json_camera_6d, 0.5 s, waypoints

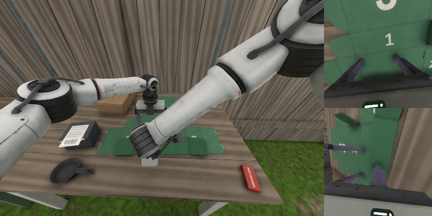R -37 167 489, 0 36 93, 0 93 -36, 0. L -53 112 591, 0 85 53, 100 0 0, 120. Base. Camera 471, 0 -78 -62
{"right": {"position": [-0.037, 0.167, 0.489], "rotation": [1.000, 0.001, 0.005, 0.001, 0.934, -0.356], "gripper": 0.000}, "left": {"position": [-0.053, 0.112, 0.591], "rotation": [0.005, -0.531, 0.847, 1.000, 0.003, -0.004], "gripper": 0.120}, "base": [0.000, 0.000, 0.000]}

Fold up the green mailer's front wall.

{"right": {"position": [-0.019, 0.152, 0.417], "rotation": [1.000, 0.000, -0.007, -0.004, 0.848, -0.531], "gripper": 0.040}, "left": {"position": [-0.054, 0.123, 0.592], "rotation": [0.006, -0.520, 0.854, 1.000, 0.005, -0.003], "gripper": 0.080}, "base": [0.000, 0.000, 0.000]}
